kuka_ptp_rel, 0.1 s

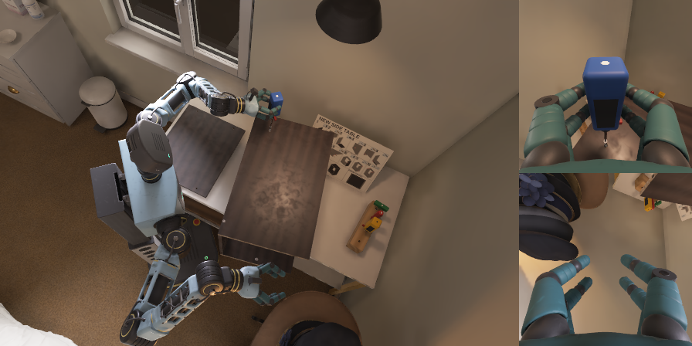R joints 84 127 -32 130 99 -75 -58, 331 -474 1420, 82 -29 -50, 34 94 0, 40, tips 18 -28 131, 19 28 131, -19 29 131, -19 -28 131. L joints 73 45 -45 128 31 -88 144, 553 155 1369, 96 -7 -26, -8 -100 -1, 34, tips 18 25 130, 19 -26 130, -19 -25 131, -19 25 130. Torso joints 810. Base. Camera 171 -523 2448, 20 36 -91, 95 -32 8

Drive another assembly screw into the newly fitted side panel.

R: GRIP(40.6)
L: GRIP(19.6)
